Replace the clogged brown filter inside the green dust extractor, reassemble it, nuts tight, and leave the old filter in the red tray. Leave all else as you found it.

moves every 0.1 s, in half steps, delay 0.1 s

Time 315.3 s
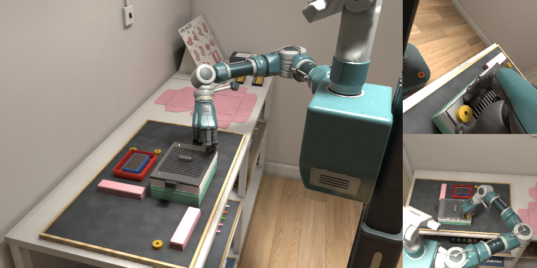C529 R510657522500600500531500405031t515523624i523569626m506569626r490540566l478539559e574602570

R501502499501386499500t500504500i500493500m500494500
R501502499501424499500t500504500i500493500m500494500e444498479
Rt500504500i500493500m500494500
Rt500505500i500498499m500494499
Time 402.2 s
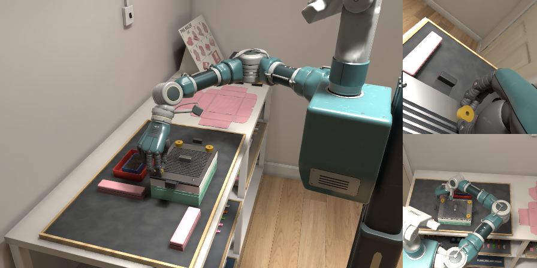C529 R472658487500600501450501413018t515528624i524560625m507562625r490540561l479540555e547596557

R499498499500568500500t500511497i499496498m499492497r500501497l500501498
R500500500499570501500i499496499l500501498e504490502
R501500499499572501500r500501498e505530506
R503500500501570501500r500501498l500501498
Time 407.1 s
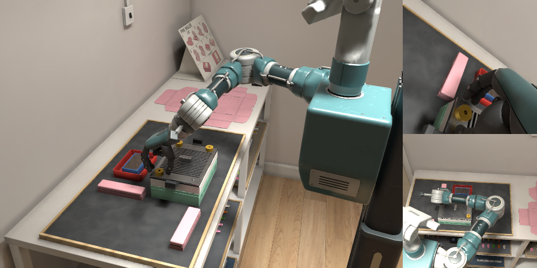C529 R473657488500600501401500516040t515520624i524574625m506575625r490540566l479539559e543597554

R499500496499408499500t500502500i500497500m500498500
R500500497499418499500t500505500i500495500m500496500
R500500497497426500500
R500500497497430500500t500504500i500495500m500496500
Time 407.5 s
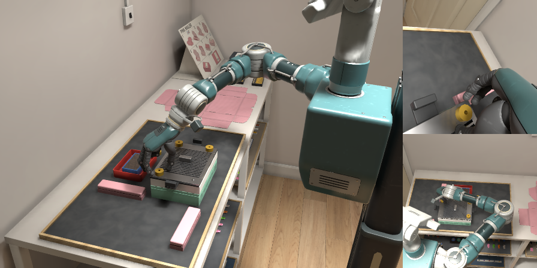C529 R473657488501600502412501452034t515522624i524571625m506572625r490540566l479539559e549597559

R500502497500432500500t500504500i500495500m500496500
R502504496500430500500t500504500i500495500m500496500e485518490
R503504497500432500500t500504500i500495500m500496500e485550487
R503500497499454501500t500504500i500495500m500496500
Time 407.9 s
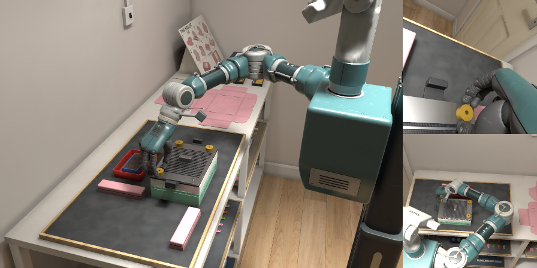C529 R472658488500600501447501415024t515527624i524565625m506567625r490540566l479539559e547602557

R504502499499480499500t500499500i500495500m500496501
Ri500499500m500496501
Rt500502499i499498499m501500500
R501500499501502501500t500510498i499495498m500498498r500500499l500500499
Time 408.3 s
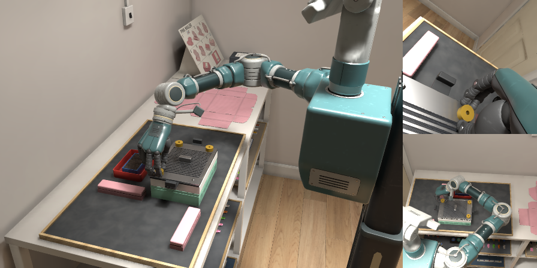C529 R473658487500600500460500408021t515527625i524562626m506564626r490540566l479539559e546605556

R500502500501526501500t501516496i498492498m500495497r500500497l501500497e511484509
R499500499501556501500t501512497i499493498
R497500497501570501500t502513497i498492498m500494498r500500497l501501497
R497500497499562501500t502513496i498491497r500500497l501500497e507468507
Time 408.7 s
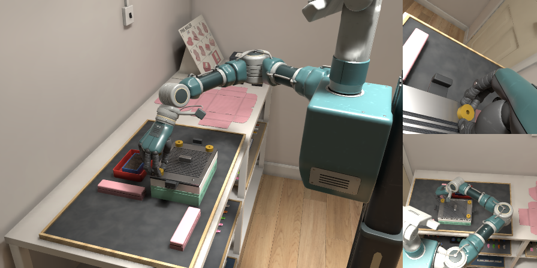C529 R473658488500600501437501422018t514529624i524562626m506564625r490540563l479539557e549600559

R499500499499546501500l500500498
R499500499500528500500t503516496m500494498r500500497l500500498
Rt504517495i498491497r499500497l500500498
Rl500501498
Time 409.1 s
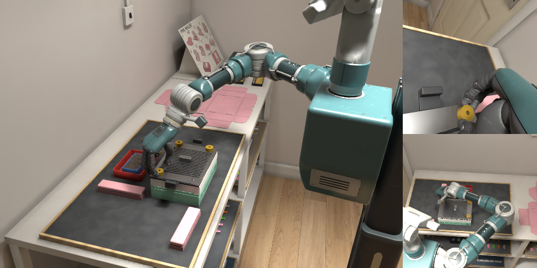C529 R472658487500600500418500443018t514529624i524561625m507563625r491540560l479539554e549597559

Rr500501498l500501498
hold
hold
R499500499500534500500r499501499l500501499
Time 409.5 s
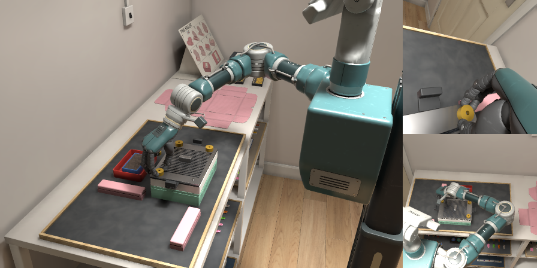C529 R472658487500600500418500443018t514529624i524561625m507563625r490541558l479540552e549597559

R499500499501568501500
R497498500501576501500
R499498501500560500500m499493497r500501499e493626481
R499500501500540500500
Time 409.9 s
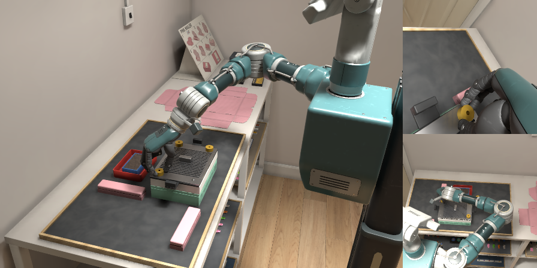C529 R473658487500600500403500478018t514529624i524561625m507563625r490542557l478541551e547597557

R501500504500522500500
R501500501501508501500
Rt505518495m500494498r500501499
hold
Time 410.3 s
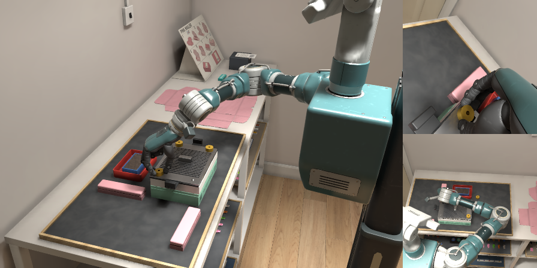C529 R472658487499600500400499495018t514529624i524561625m506563625r490542556l478541551e547613555

hold
R500500500501550499500
R500498500501594499500
R500498500500582500500e450514453
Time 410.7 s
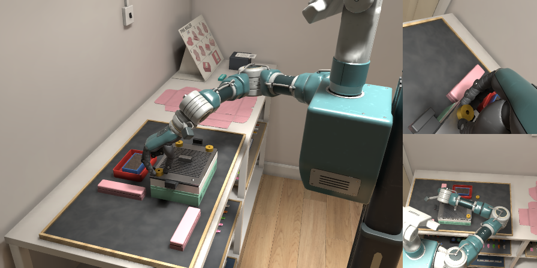C529 R472658487500600500402500519018t514530624i524561625m506564625r490543556l478541551e541615550

R501500501501548501500
R503500503501522501500t505516495m499492496
hold
hold
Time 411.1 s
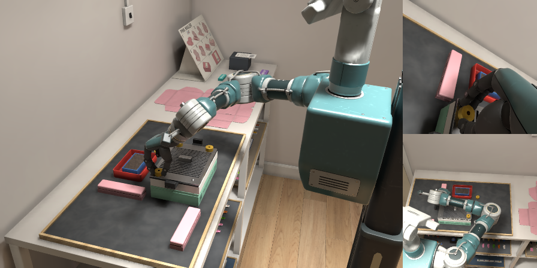C529 R472658487499600501413499549017t514530624i524560625m506564625r490543556l478541551e537616546

Rt504513497i499494498m500494498
Rt501504499i500498499m500498499
Rt500499500i500501500m500501500
Rt500499500i499501500m500501500
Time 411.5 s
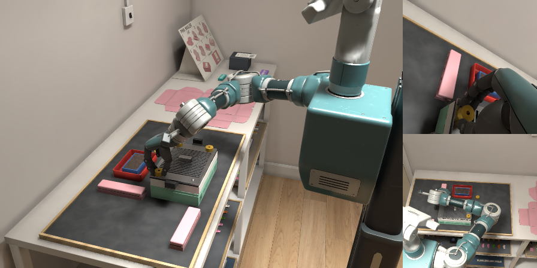C529 R472658487499600501413499549019t514529624i525561625m506565625r490543556l478541551e537616546

R503500500t500499500i499502500m500502500
Rt499499500i499502500m500503500
Rt499495499i500507499m500506500r500499501l500499501
Rt499490499i500513499m500508500r500499502l501498503
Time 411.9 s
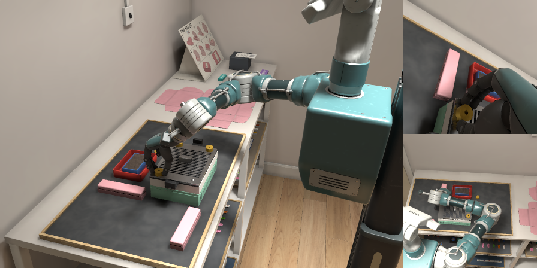C529 R472658488499600501413499550026t515526624i524565625m506568625r490543556l478541551e537616546

Rt500491500i500510500r500498506l501498505
Rt501496500r500499504
R502498496500498500500t501500501i500500501
R500498497500488500500r500498503l500500502
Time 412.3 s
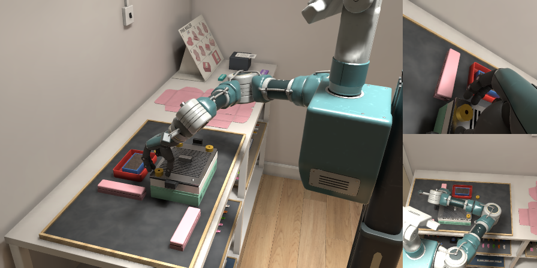C529 R472658488499600501413499549042t515518624i524575625m506574625r490541561l479539556e537616546

R500496497501470499500t500501500r500498503
R501494499500440497500t500501500r500499503l500500502e537482539
R500494497499412499500r500500502l500500502
R499494499500400500500
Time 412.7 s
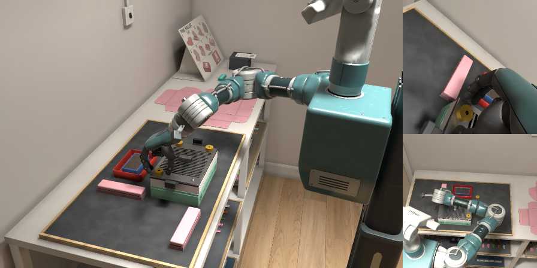C529 R472658488501600501402501518040t515519624i524574626m506574625r490539564l478539558e541614551

R499496499500400500500t500502500i500497500m500498500r500501502l500500502e544480535
R499500496500406500500t500505500i500494500m500496500e529472525
R500500494497412500500i500494500
R502502496499416499500t500505500i500493500m500496501
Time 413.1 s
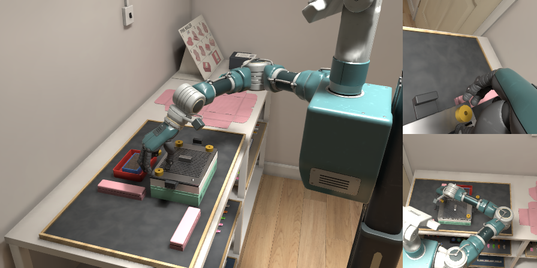C529 R472658487500600501419501442032t515523624i524569626m506571625r490540566l478539560e550609559

R501502499500418500500t500504500i500494500m500496501
R504504499499420501500t500504500i500493500m500495500
R504504499497448500500t500504500i500493500m500494500
R503502497499480499500t500505500i500498500m500494500
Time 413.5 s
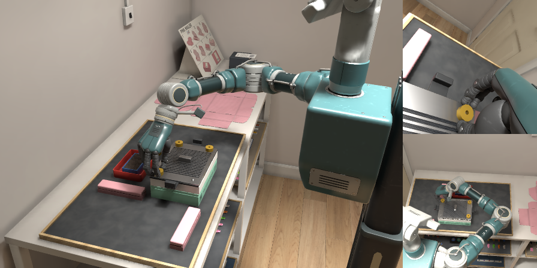C529 R472658488500600500458500409022t515527625i524563626m506565626r490540566l478539560e547611556

Rt499500500m500495500
Rt500503499i499495499m500498499
Rt500509498i499491498m500496498r500500498l501500498
R501498499t501516496i498489497m500493497r500500497
R501494499501500501500t501519494i498489496m500492496l501500497
Ri498488496m500491497r500500497l501500497
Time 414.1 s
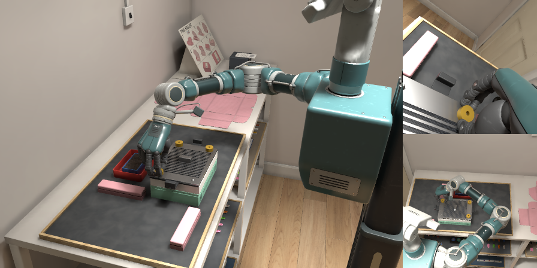C529 R472658487500600500460500408018t515529625i524560626m506563625r490540564l479539558e547611556

Rm500490496r500500497
Rt501517495r500500497l501500498
Rm499490496r500500497l500500498
R501494499
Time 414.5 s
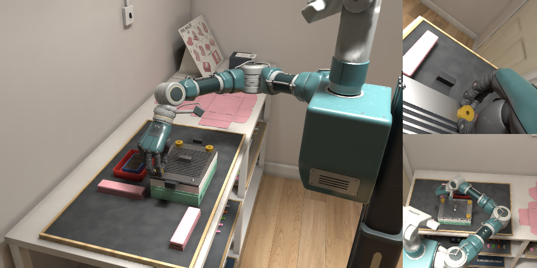C529 R472658488500600501460500408017t516529624i525560626m507563626r490540561l479539555e547611556

R499496499500516500500r500501497l500500498
R499498499500548500500
R497500500501572501500
R496502498501570501500t503518495r499501498l500501499e517500512
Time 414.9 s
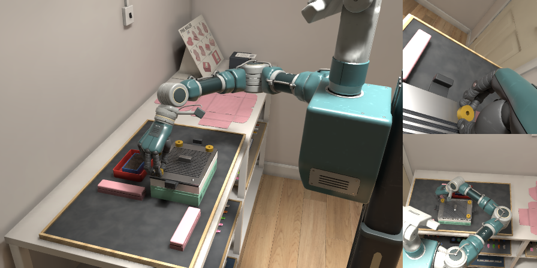C529 R473658487500600501440500420017t513529624i525559626m506563626r491541558l479539553e550610558

R497502500500552500500
R497502500500530500500t508518495r499501499l500501499
R497502503501514501500t511518495r500502499l500501499
hold
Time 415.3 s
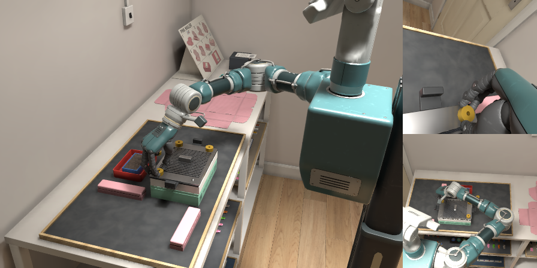C529 R472658487500600500418500442016t509529624i525558626m506563626r490542556l478540552e551611559

hold
Rt509514497i497493498m500493497
Rt503505499i499498499m500498499
Rt500499500i500501500m500501500r500499500
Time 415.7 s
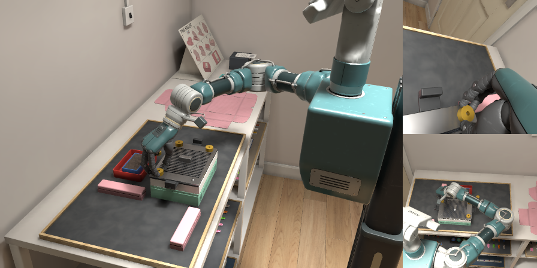C529 R472658487499600500418500443017t510529624i525558626m506563626r490543556l478541551e551611559

R499502501t500499500i500501500m500501500
Rt500498500i500501500m500502500
Rt500498500i500501500m500503500
Rt501495500i500506499m500506500r500500502l500499501
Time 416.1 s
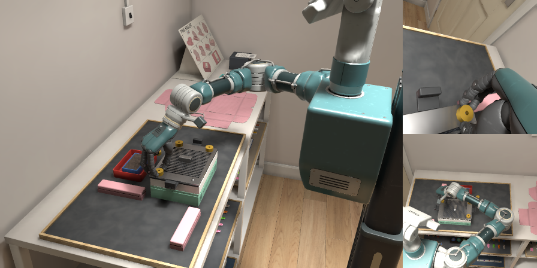C529 R472658488499600500418500443021t510527624i526561626m506564626r490542556l478541551e551611559

Rt503490500i499514499m500509500r500500504
Rt505489500i499515498m500508500r500499503l501499505
Rt505491500i498508500m500506500r500498506l501499504
Rt504495500i499500500m500504500r500499505
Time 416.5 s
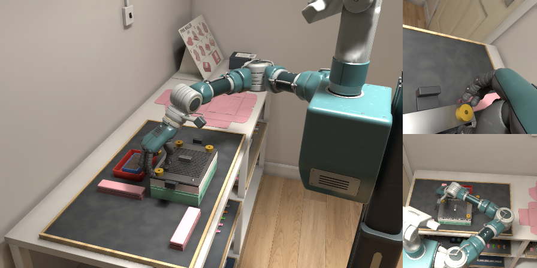C529 R472658488499600501417500444042t514517624i525575625m506573625r490541560l479540554e551611559

Rt501503500i499499501m500501500r500499506l500499504
Rt500508500m500498500r500500503
Rt500515499i499497500m500494499r500500499l500500501
Rt501519497i499493499m500491498r500500497l501501497
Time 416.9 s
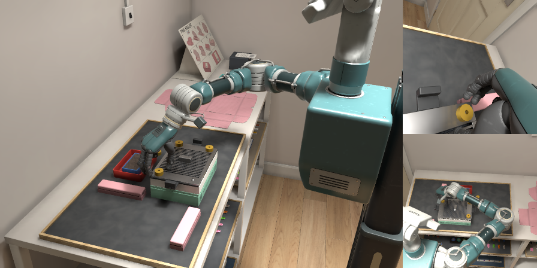C529 R472658488500600501417500444040t516519624i524575626m506574625r490540566l478539559e551611559

Rt501517496i499492498m500492498l501501497
R500498497t499492501i500502500m500504501r500500502l500500502
R500488494t498489502r500500502l500500502
R499476496t498487502
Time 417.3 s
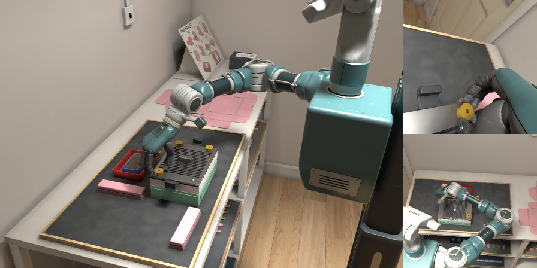C529 R472659488500600501417500444024t516529623i523568624m506567624r490540563l479539557e551611559

R500468500t500495500i500503500m500503500r500500501l500500501
R501466510500504500500m500502500
R499470534500510500500t501502499
R495480559500518500500t500501500
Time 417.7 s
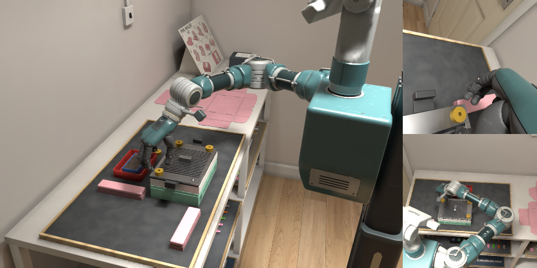C529 R472652490500600501416500445041t515518624i523574625m506574625r490540566l479539559e552607560

R490494586500526500500
R487504603500530500500
R487510609500532500500
R488512607500532500500
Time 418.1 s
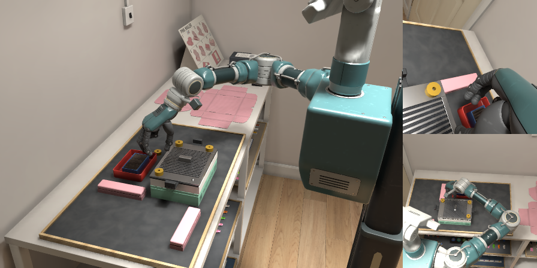C529 R469651510500600500407500463041t515519624i523575625m506574625r490540566l478539559e561607565

R487520606500532500500
R487532603503530500500e525504509
R487548594503528500500e520508506
R490558586501526501500
